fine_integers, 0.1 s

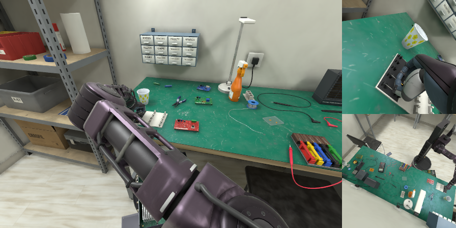R 574 -437 9, -5 -2 -100, 39 -92 0, 0, tips 14 33 91, 16 43 92, 5 36 63, -8 34 56, -18 33 49. Base. Head -54 36. Camera 85 -55 448, 49 -66 -57, -81 -59 0
57377,-43736,905,30676,6303,-852,0,1449,3349,9094,1585,4335,9202,536,3622,6259,-843,3381,5581,-1818,3328,4941,0,0,0,-9373,6244

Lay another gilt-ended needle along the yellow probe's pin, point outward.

57332,-43717,1431,30681,6301,-862,0,1548,3637,8798,1685,3933,8900,536,3622,6009,-843,3381,5381,-1718,3328,4791,-4,-2,-3,-9370,6243
